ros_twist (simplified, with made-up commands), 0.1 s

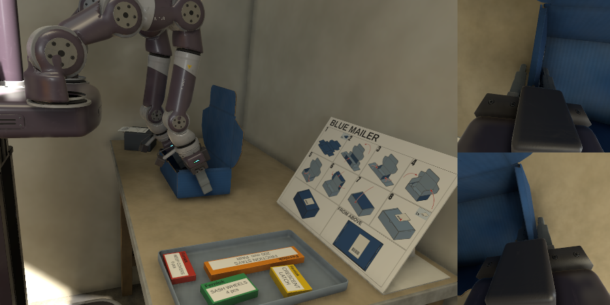R 433 -135 835, 42 -3 -91, 1 -100 3, 18. L 425 122 830, 52 20 -83, 1 -97 -22, 31. Base. Camera 119 -1038 1235, 37 88 -29, 93 -37 8

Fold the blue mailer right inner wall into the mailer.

right_twist: {linear: {x: -0.001, y: -0.011, z: 0.009}, angular: {x: -0.35, y: -0.28, z: 0.02}}
right_gripper: {position: 0.028}
left_twist: {linear: {x: 0.000, y: 0.000, z: 0.000}, angular: {x: 0.00, y: 0.00, z: 0.00}}
left_gripper: {position: 0.030}
cmd_vel: {linear: {x: 0.000, y: 0.000}, angular: {z: 0.00}}
